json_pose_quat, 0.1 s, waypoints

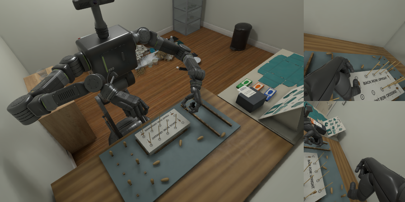R 490 -119 297, 33 5 -94, 74 61 29, 19, tips 16 23 106, 17 70 107, 6 44 74, -10 40 66, -21 39 59. L 487 165 110, -7 -83 -56, -100 3 8, 11, tips 17 -28 107, 17 -66 108, 6 -43 74, -9 -40 66, -22 -39 59. Base. Camera 929 -308 878, -59 35 -72, 60 80 -10
{"right": {"position": [0.490, -0.119, 0.297], "rotation": [0.139, 0.431, 0.886, 0.096], "gripper": 0.019, "thumb": [0.016, 0.023, 0.106], "index": [0.017, 0.070, 0.107], "middle": [0.006, 0.044, 0.074], "ring": [-0.010, 0.040, 0.066], "little": [-0.021, 0.039, 0.059]}, "left": {"position": [0.487, 0.165, 0.110], "rotation": [0.360, 0.629, -0.620, 0.300], "gripper": 0.011, "thumb": [0.017, -0.028, 0.107], "index": [0.017, -0.066, 0.108], "middle": [0.006, -0.043, 0.074], "ring": [-0.009, -0.040, 0.066], "little": [-0.022, -0.039, 0.059]}, "base": [0.000, 0.000, 0.000]}

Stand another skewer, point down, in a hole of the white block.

{"right": {"position": [0.490, -0.120, 0.297], "rotation": [0.140, 0.438, 0.883, 0.096], "gripper": 0.020, "index": [0.017, 0.071, 0.108], "ring": [-0.011, 0.040, 0.066]}, "left": {"position": [0.477, 0.195, 0.097], "rotation": [0.272, 0.670, -0.665, 0.187], "gripper": 0.012, "index": [0.017, -0.065, 0.108], "middle": [0.006, -0.043, 0.073], "ring": [-0.009, -0.040, 0.065], "little": [-0.021, -0.039, 0.059]}}
